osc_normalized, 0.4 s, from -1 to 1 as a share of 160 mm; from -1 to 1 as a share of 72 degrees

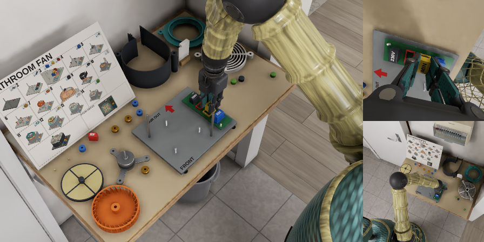R 585 -389 933, 1 0 -100, -97 25 -1, 23. Base. Camera 242 423 2008, 29 -52 -80, -87 -49 0

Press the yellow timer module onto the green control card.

[0.004, 0.012, -0.025, 0.000, 0.001, 0.007, 1.00, 0.000, 0.000, 0.000]
